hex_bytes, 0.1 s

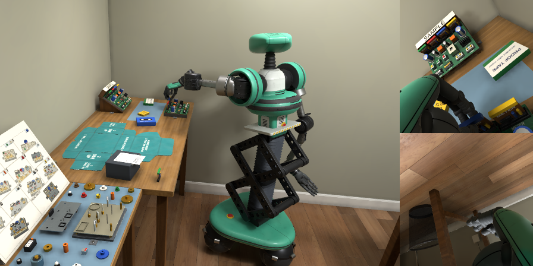R 791 1095 1684, 39 1 -92, 61 75 26, 96, tips 15 -12 123, 21 106 124, 4 106 125, -13 107 122, -28 104 102. L -159 664 2035, -19 98 -1, 98 19 -1, 3, tips 15 -35 124, 24 -53 126, 7 -54 125, -10 -43 56, -22 -42 51. Base. Camera 1546, 3 41 91, 100 -7 0

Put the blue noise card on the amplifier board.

800800800800800800000800800800800800800800800800800800800800800800801800810800800800FFF800800800800800800800800800800800800800800800800800800
